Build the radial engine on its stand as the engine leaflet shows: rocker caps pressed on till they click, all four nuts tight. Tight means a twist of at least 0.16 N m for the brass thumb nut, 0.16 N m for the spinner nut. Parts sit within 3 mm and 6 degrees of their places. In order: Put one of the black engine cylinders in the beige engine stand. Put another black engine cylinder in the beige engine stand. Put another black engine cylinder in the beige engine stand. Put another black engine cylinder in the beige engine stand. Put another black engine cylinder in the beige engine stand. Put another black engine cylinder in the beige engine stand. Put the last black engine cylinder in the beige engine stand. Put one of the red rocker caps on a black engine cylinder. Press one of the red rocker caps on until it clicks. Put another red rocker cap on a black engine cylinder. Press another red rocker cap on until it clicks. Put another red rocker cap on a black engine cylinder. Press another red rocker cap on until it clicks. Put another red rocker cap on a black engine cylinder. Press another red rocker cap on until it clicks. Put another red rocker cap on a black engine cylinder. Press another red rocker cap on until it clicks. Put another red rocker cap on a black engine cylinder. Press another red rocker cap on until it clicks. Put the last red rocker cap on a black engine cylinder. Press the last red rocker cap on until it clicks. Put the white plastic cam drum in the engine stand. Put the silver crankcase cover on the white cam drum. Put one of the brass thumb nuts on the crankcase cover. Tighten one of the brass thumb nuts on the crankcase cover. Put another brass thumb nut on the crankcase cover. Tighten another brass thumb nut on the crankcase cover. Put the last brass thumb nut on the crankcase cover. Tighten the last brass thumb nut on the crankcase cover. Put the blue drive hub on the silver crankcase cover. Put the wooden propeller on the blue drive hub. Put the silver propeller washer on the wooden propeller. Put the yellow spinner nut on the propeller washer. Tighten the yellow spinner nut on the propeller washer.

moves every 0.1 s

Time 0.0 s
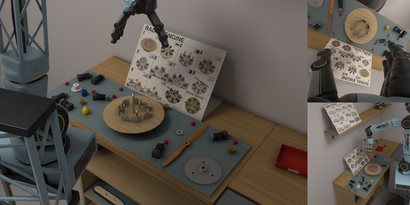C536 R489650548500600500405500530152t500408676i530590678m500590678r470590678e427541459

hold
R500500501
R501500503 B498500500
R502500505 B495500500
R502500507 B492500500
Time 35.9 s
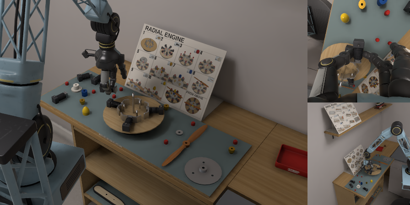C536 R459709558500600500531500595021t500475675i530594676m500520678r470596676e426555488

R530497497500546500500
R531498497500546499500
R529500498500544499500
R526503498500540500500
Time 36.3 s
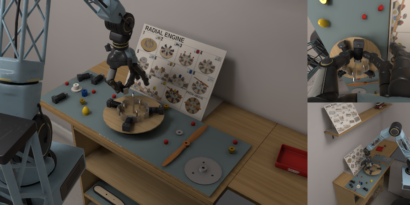C536 R472708557500600500584500554021t500475675i530594676m500520678r470596676e426557491

R520507498500530500500
R513509499500519499500
R506507499500509499500
hold
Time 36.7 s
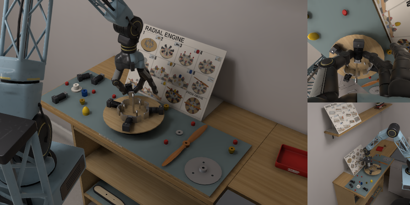C536 R478712557500600500597500525021t500475675i530594676m500520678r470596676e426559496

R500500499
R499500500500500500500
hold
hold
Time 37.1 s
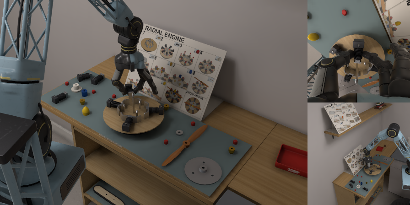C536 R478712557500600500597500524021t500475675i530594676m500520678r470596676e426560496

R500502499502500502500
R500505499503500504500
R501505499
R500504500
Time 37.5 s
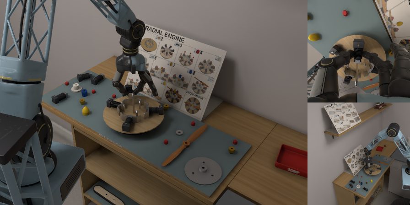C536 R478713557497600502597503524021t500475675i530594676m500520678r470596676e429560495

R499505501
R500508500
R501514499
R500518499
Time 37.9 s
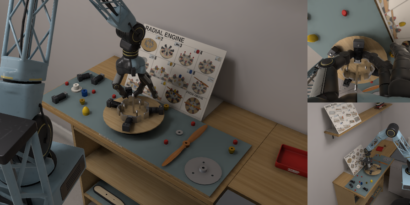C536 R478717557497600502597503524021t500475675i530594676m500520678r470596676e430561498

R500514500
R500508501
R500503500
hold
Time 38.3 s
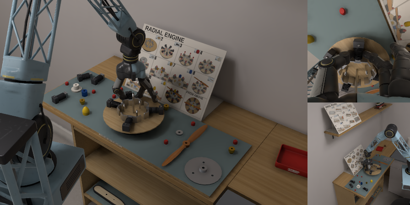C536 R478721557497600502597503524021t500475675i530594676m500520677r470596676e431563500

hold
Rt500507498m500490497
R500500500t500500501m500499500
Rt500499500m500501500
hold
Rt500499499m500500499
R500500500t500499500m500501500
R500499500t500495500i500502499m500505500r500502499
R500495500t500493500i500515492m500509500r500515492
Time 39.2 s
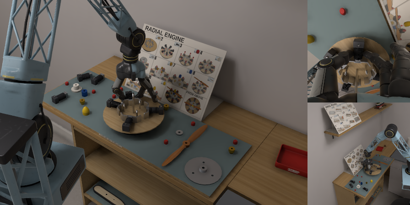C536 R478721557497600502597503524030t500471676i530595676m500524678r470597676e431563500

R499485500i500517491m500507500r500520488
R497474501500498500500t500498500i500516490r500520486
R485463504500489500500i500515490m500501500r500514489
R472461507500478500500t500501500i500513491r500509492
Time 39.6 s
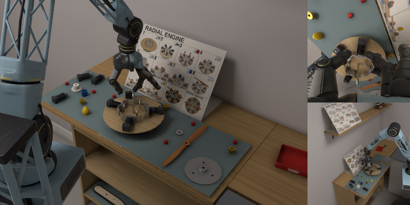C536 R474709558497600503594502535039t500467676i530618663m500530678r470620661e428558493

R455476511499466499500i500510492r500506495
R443497515499457499500
R437511517499453499500i500503497
R437515517499452499500i500503497
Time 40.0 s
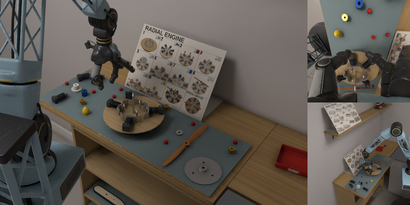C536 R450708564498600500556501583039t500468676i530621660m500530678r470625657e422555489

R437516516500453498500
R437516516501453499500
R437516516501453500500i500503497
R439516515500453500500e488509516
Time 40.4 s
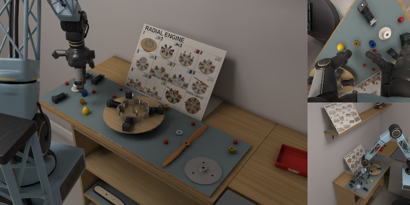C536 R424714570500600500489500599039t500468676i530620661m500530678r470625657e417558494

R441516515500455500500i500503497e488510517
R445515514500459501500i500503497e491511517
R459512510500469501500i500503497
R473509507501479501500i500503497
